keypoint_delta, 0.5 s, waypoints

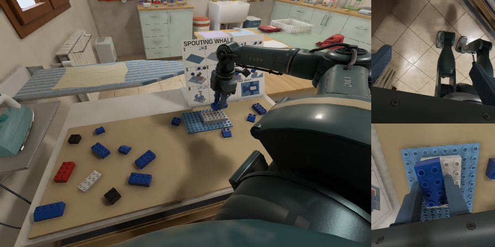R 141 408 568, 0 100 1, 37 1 -93, 30. L -391 187 -91, 0 100 0, 71 0 71, 110. Base. Head -45 43. Camera 1312, 0 68 74, 100 0 0

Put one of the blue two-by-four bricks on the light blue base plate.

R407507467508500490491499508 L500500500 B500500500
